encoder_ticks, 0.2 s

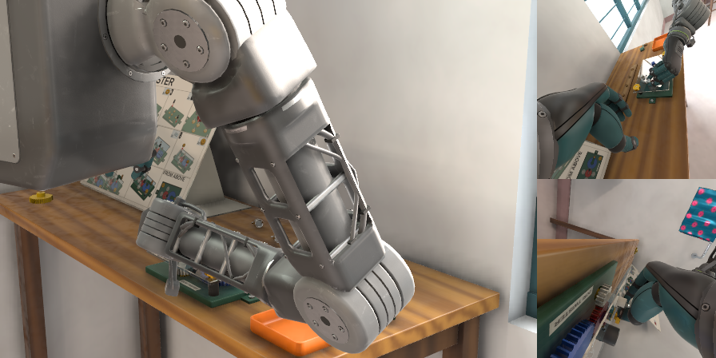R joints 22 20 -76 106 -35 -39 -12, 430 121 854, 94 4 -35, -4 100 -1, 4, tips 16 33 124, 15 60 126, 7 45 63, -10 43 56. L joints 68 76 -82 107 109 -52 -51, 471 299 942, 0 0 -100, -34 94 0, 38, tips 15 -20 124, 24 -73 125, 6 -73 125, -10 -41 66. Torso joints 371. Base. Camera -546 -700 1278, 80 54 -24, 56 -83 -1
2295,2273,1180,3255,1651,1599,1908,4,16,33,124,15,60,126,7,45,63,-10,43,56,2824,2916,1116,3270,3292,1453,1469,38,15,-20,124,24,-73,125,6,-73,125,-10,-41,66,371,0,0,2048

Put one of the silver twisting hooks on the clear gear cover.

2295,2272,1180,3254,1652,1599,1908,0,18,44,121,17,48,122,7,45,63,-10,42,56,2824,2916,1117,3270,3292,1453,1469,38,15,-21,124,24,-73,125,6,-74,126,-10,-41,65,371,0,0,2048
